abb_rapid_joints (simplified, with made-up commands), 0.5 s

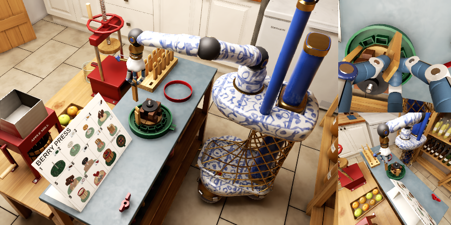R joints -62 60 -69 74 60 78 106, 566 281 212, 5 9 -99, -34 -94 -10, 4, tips 0 -15 147, 7 5 146, -6 5 146. Torso joints 579. Base. Camera -34 1184 1164, 28 -61 -74, -90 -43 1
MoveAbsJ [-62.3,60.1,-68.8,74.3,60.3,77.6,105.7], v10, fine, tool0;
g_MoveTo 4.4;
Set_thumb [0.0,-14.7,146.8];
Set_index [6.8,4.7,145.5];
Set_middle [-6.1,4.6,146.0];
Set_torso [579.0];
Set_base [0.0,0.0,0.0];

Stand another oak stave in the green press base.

MoveAbsJ [-72.9,66.4,-72.8,73.8,64.7,75.7,149.5], v200, fine, tool0;
g_MoveTo 0.0;
Set_thumb [0.0,-4.6,141.9];
Set_index [-2.2,-1.3,140.5];
Set_middle [2.9,-1.4,140.0];
Set_base [0.0,-0.1,0.0];
